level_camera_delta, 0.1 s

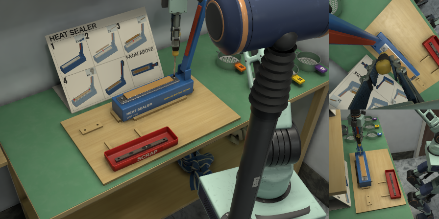R 52 788 1270, 0 100 -1, 9 -1 -100, 31. Camera 1806, 1 66 75, 100 -2 0

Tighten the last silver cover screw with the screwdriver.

R500493500500508499469
